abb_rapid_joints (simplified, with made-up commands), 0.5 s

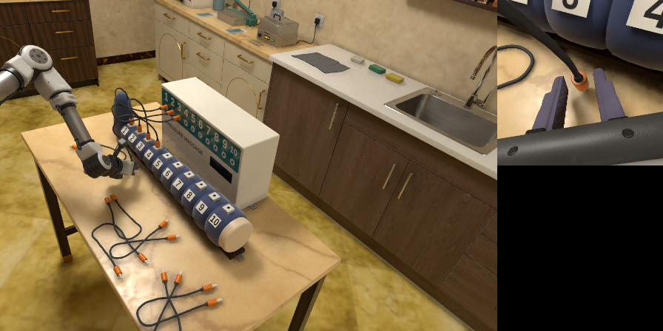R joints -45 101 131 128 -25 -87 40, 723 67 836, 69 45 -57, 58 -81 5, 30. Torso joints 672. Base. Camera 281 -960 1687, 58 56 -59, 75 -64 13
MoveAbsJ [-45.2,101.0,131.1,127.5,-25.3,-86.6,40.1], v10, fine, tool0;
g_MoveTo 29.8;
Set_torso [671.8];
Set_base [0.0,0.0,0.0];

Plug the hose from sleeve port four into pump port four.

MoveAbsJ [-45.3,100.7,131.1,127.2,-24.9,-86.2,40.4], v10, fine, tool0;
g_MoveTo 0.0;
Set_base [0.0,-0.1,0.0];
